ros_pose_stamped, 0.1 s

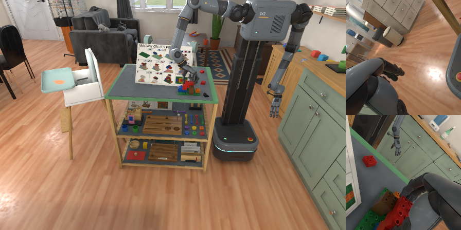R 255 -509 893, 7 0 -100, 2 100 0, 57, tips 17 8 123, 27 82 124, 6 82 124, -14 43 57. L 112 260 536, 20 14 -97, -85 52 -9, 96, tips 17 13 122, 29 -106 123, 6 -107 125, -18 -107 121. Base. Camera 1531 -633 1520, -81 1 -59, -1 100 2
right_pose: {position: {x: 0.2549, y: -0.5093, z: 0.8926}, orientation: {x: 0.010, y: 0.999, z: -0.002, w: 0.034}}
right_gripper: {position: 0.0575}
right_thumb: {thumb_x: 0.0169, thumb_y: 0.0081, thumb_z: 0.1232}
right_index: {index_x: 0.0268, index_y: 0.0822, index_z: 0.1245}
right_middle: {middle_x: 0.0056, middle_y: 0.0820, middle_z: 0.1243}
right_ring: {ring_x: -0.0136, ring_y: 0.0430, ring_z: 0.0568}
left_pose: {position: {x: 0.1115, y: 0.2605, z: 0.5356}, orientation: {x: -0.489, y: 0.864, z: 0.014, w: 0.121}}
left_gripper: {position: 0.0960}
left_thumb: {thumb_x: 0.0169, thumb_y: 0.0127, thumb_z: 0.1219}
left_index: {index_x: 0.0291, index_y: -0.1060, index_z: 0.1235}
left_middle: {middle_x: 0.0056, middle_y: -0.1070, middle_z: 0.1246}
left_ring: {ring_x: -0.0180, ring_y: -0.1070, ring_z: 0.1210}
base: {forward: 0.0000, left: 0.0000, turn_left: 0.000}

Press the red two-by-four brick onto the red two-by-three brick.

right_pose: {position: {x: 0.2550, y: -0.5097, z: 0.8917}, orientation: {x: 0.010, y: 0.999, z: 0.001, w: 0.033}}
right_gripper: {position: 0.0442}
right_thumb: {thumb_x: 0.0178, thumb_y: 0.0081, thumb_z: 0.1232}
right_index: {index_x: 0.0268, index_y: 0.0812, index_z: 0.1245}
right_middle: {middle_x: 0.0056, middle_y: 0.0810, middle_z: 0.1243}
right_ring: {ring_x: -0.0135, ring_y: 0.0431, ring_z: 0.0568}
left_pose: {position: {x: 0.1117, y: 0.2601, z: 0.5353}, orientation: {x: -0.489, y: 0.864, z: 0.014, w: 0.121}}
left_middle: {middle_x: 0.0056, middle_y: -0.1069, middle_z: 0.1246}
base: {forward: -0.0002, left: 0.0000, turn_left: 0.000}
